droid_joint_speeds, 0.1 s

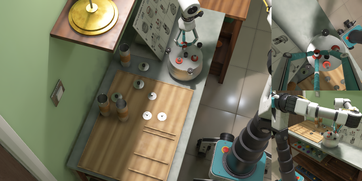R joints 65 69 -66 108 -99 93 105, 445 -320 171, 0 0 -100, -36 93 0, 22, tips 0 -16 199, 16 9 199, -16 9 199. Torso joints 443. Base. Camera 292 788 1747, 17 -44 -88, -96 -29 -4

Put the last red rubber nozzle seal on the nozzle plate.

[0.00, 0.00, 0.00, 0.00, 0.00, 0.00, 0.00, 0.96, 0.000, 0.000, 0.000, 0.000, 0.000, 0.000, 0.000, 0.000, 0.000, 0.000, 0.000, 0.000, 0.00]
